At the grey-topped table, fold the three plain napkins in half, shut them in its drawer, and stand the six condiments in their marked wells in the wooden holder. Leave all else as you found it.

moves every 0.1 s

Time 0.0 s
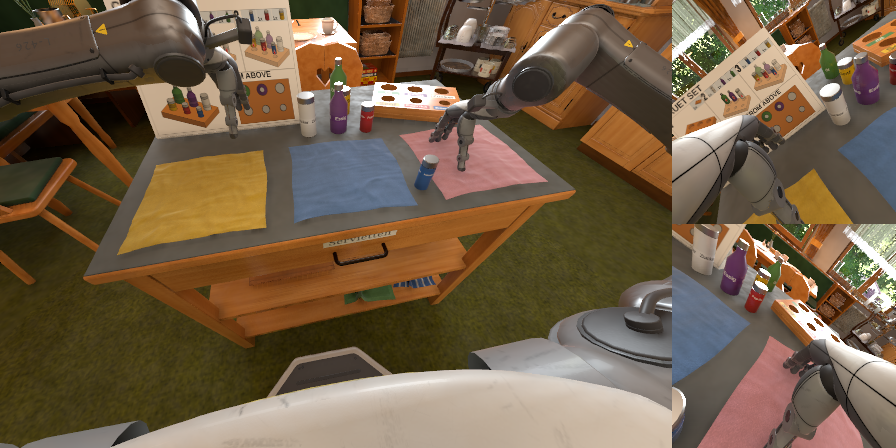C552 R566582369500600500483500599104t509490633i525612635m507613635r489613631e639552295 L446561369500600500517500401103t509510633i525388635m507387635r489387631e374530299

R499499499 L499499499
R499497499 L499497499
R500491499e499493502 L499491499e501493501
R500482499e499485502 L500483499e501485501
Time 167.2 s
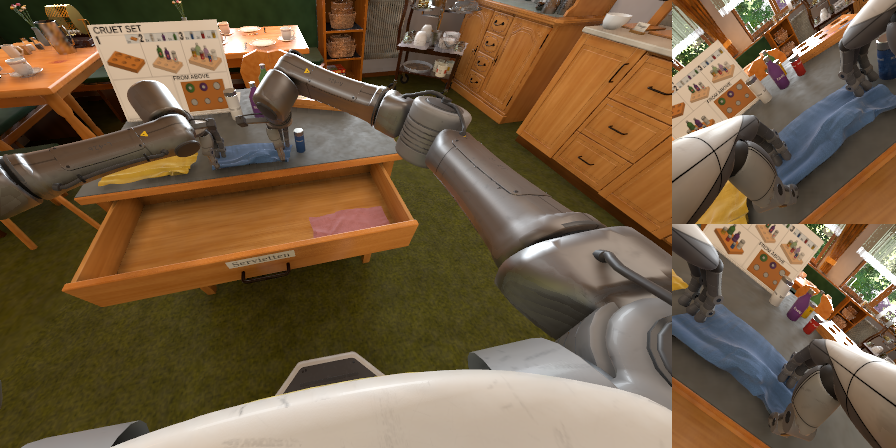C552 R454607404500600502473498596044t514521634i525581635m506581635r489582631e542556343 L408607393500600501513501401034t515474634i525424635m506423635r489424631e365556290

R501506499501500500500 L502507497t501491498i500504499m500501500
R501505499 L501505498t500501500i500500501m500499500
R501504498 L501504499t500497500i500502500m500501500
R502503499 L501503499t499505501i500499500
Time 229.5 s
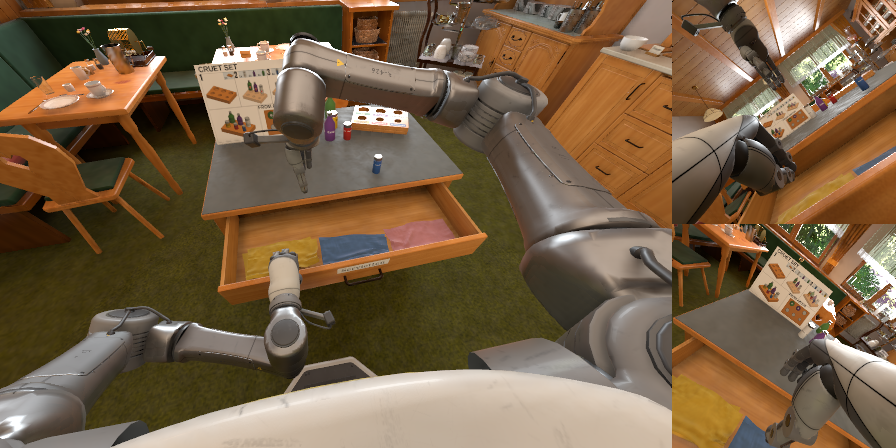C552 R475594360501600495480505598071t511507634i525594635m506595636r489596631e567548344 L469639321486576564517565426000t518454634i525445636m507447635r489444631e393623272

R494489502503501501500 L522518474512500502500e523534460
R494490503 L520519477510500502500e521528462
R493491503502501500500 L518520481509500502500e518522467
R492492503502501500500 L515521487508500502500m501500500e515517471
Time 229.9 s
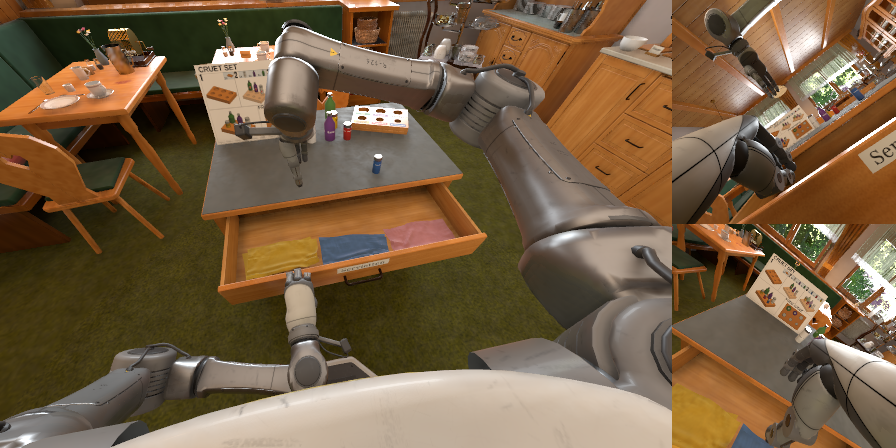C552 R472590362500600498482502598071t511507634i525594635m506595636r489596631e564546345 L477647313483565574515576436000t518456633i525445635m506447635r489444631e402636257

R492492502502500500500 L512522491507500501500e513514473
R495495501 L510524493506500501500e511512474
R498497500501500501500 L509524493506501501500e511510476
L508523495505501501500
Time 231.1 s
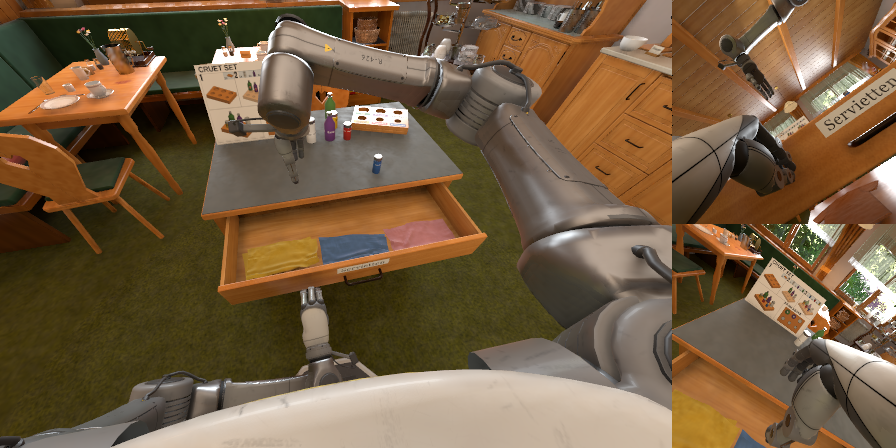C552 R470589362500600500482500598071t511507634i525594635m506595636r489596631e562545345 L482668313480550585512587452000t518455634i525444635m507446635r489444631e412643244

Lt500497499
Li500503499
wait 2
L500500502
L499500504
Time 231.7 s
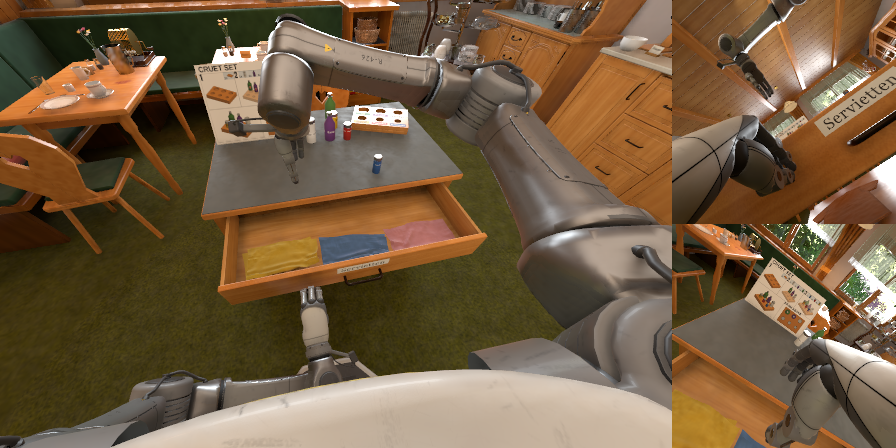C552 R470589362500600500482500598071t511507634i525594635m506595636r489596631e562545345 L482668314481550584512587451000t518455634i526445635m507446635r489444631e412643244

L499500507
L498500508t500497499i499503499
L498500510t500497499
L497500511t500497499
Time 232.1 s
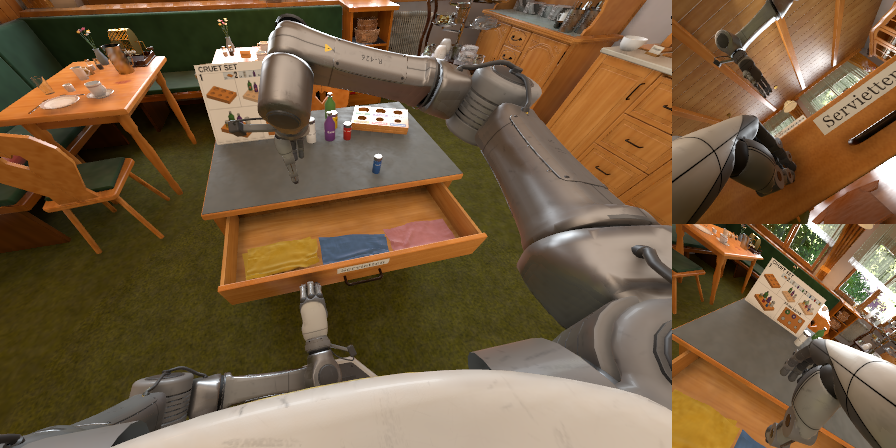C552 R470589362500600500482500598071t511507634i525594635m506595636r489596631e562545345 L481668318481550584512587451000t518455634i525445635m507446635r489444631e412642246

L497500514t500497499e498496512
L496500516501500500500t500497499
R500499499 L495500521t501497499
L493502527501500501500i500498501
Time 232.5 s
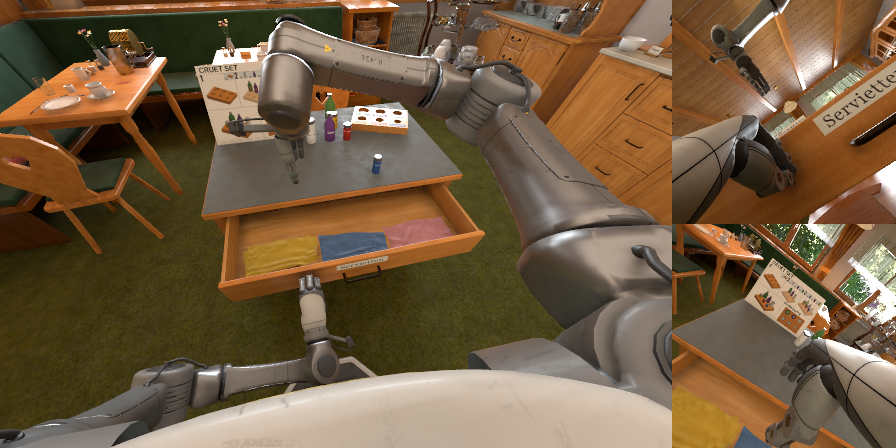C552 R470589363500600500482500598071t511507634i525594635m506595636r489596631e562545346 L480668324481549585512587452000t517458634i524449634m507448634r489444631e411641251

L492502531
L492502532t501496499i501497501
L491502533501500500500
L491501535t501496498
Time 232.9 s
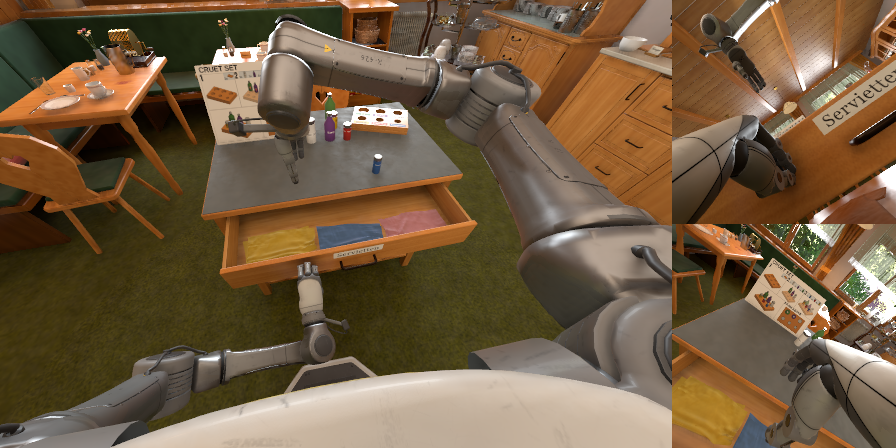C552 R470589363500600500482500598071t511507634i525594635m506595636r489596631e562545345 L477668335481548586511588454000t517458635i524449634m507448634r489444631e411640256

L490502538501499501500t501496498e501492523
L490502540501499501500
L489502542501500500500t501496499
L489502543501500500500t501497499i501496502
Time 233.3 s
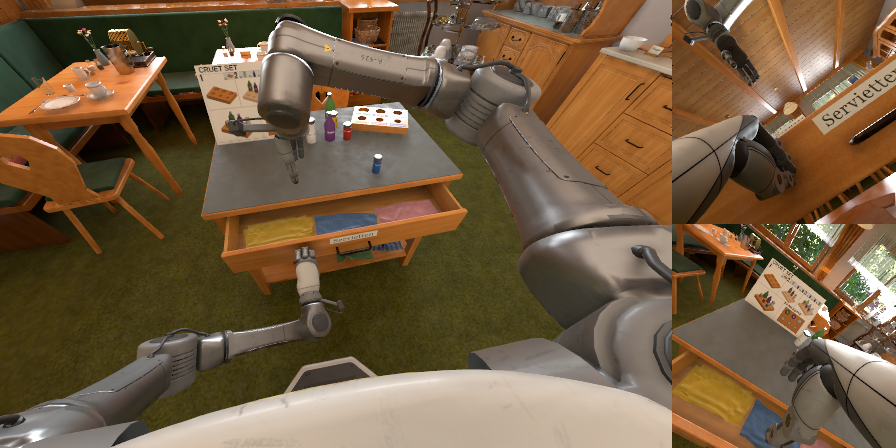C552 R470589363500600500482500598071t511507634i525594635m506595636r489596631e562545345 L474669350481546587511589455000t517459634i524449634m507448634r489444631e411637263

L489501543
L489501543502499501500
L490501541
L490502538501500500500i502494502e508490522
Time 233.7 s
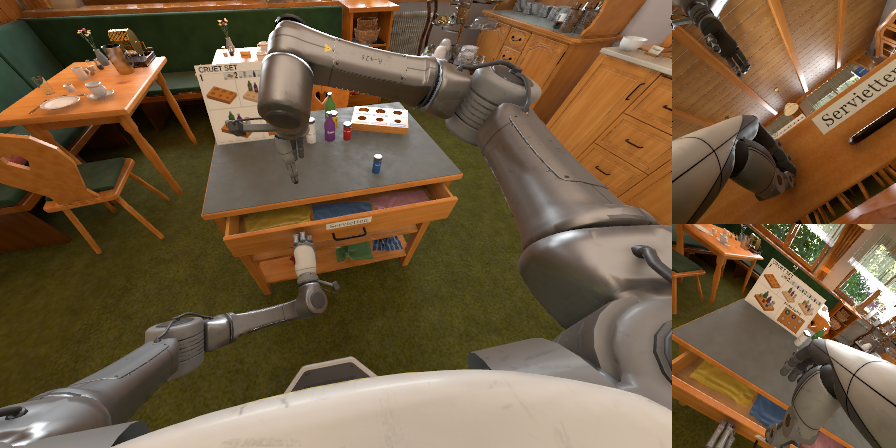C552 R470589363500600500482500598071t511507634i525594635m506595636r489596631e562545345 L470669365480544587510590457000t517460634i524450634m507448634r489444631e414634271

L491501534501500500500t501497499e507490521
L492501531
L493501527
L493501524
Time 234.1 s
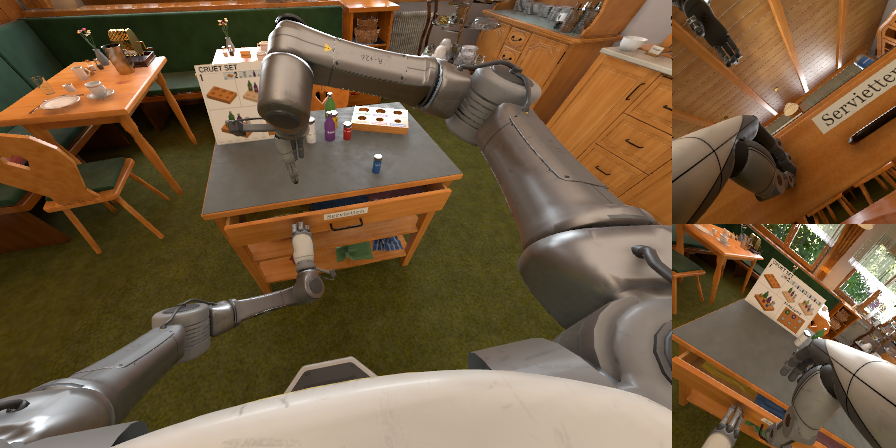C552 R470589363500600500482500598071t511507634i525594635m506595636r489596631e562545345 L468669376480543588510590458000t517459634i524449634m507448634r489444631e416631277

L494501521501500500500m500499501
L494501521
L495501519
L495501517
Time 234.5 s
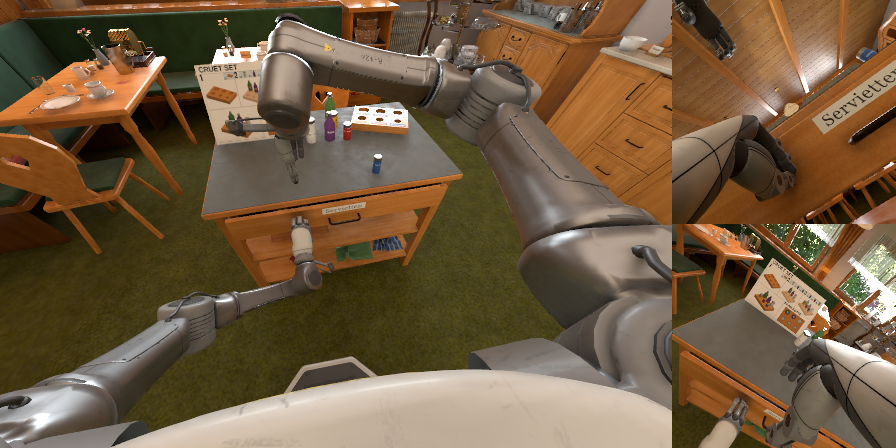C552 R470589363500600500482500598071t511507634i525594635m506595636r489596631e562545345 L466669382481542589510591459000t517459634i525449634m507448634r489444631e419629280

L496501515
L496501514500499501500
Li502494502
hold
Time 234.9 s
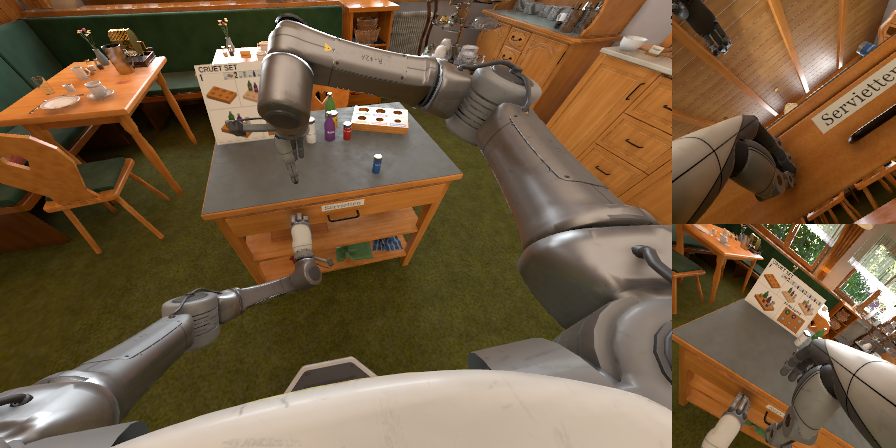C552 R470589363500600500482500598071t511507634i525594635m506595636r489596631e562545345 L466669385480542588509591459000t517459634i525449634m507448634r489444631e420628282

L498501503500500500500t500498499
hold
L498501504
L498501507
L497501510
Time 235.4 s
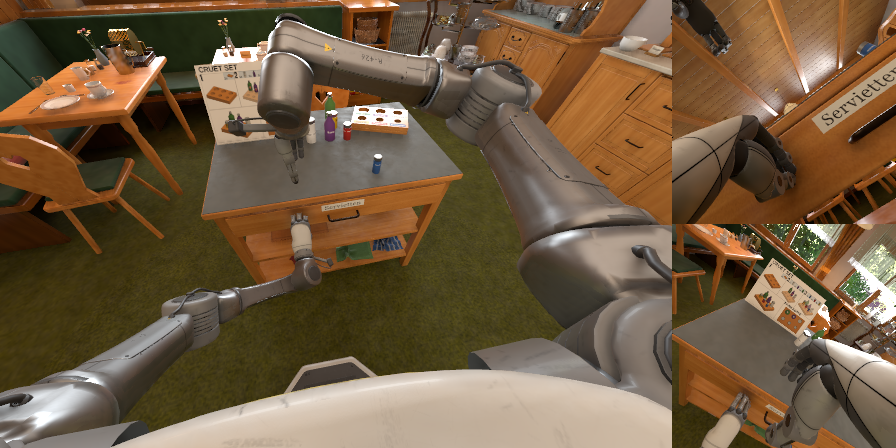C552 R470589363500600500482500598071t511507634i525594635m506595636r489596631e562545345 L466669386480542589509591459000t517460633i525449633m507448634r489444631e421628283

L497501511
L497501511500500500500
L497501510
L497501510
